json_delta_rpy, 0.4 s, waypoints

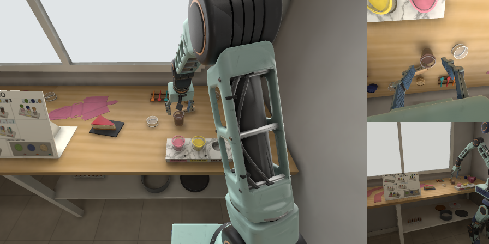R 588 156 973, 30 6 -95, -21 98 0, 84. Base. Camera -1 135 1534, 67 0 -74, 0 -100 0

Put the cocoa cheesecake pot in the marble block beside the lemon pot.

{"arm": {"position": {"x": 2.2, "y": -0.4, "z": -8.2}, "rotation": {"roll": 0.1, "pitch": -0.2, "yaw": 0.1}, "grip": 0.55}}
